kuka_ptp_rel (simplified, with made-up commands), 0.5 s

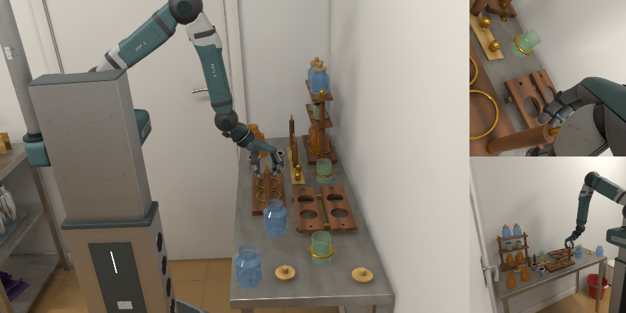R joints 85 48 125 -31 -17, 107 -472 152, -18 -6 -98, 33 -95 0, 34, tips 15 23 124, 24 71 126, 6 72 126. Torso joints 781. Base. Camera -1188 -505 847, 90 9 -43, 6 -99 -9

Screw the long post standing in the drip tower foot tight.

GRIP(12.5)
SET_thumb({thumb_x 1.0, thumb_y 10.3, thumb_z 0.7})
SET_index({index_x 0.1, index_y -11.9, index_z 0.1})
SET_middle({middle_x 0.0, middle_y -11.0, middle_z 0.0})
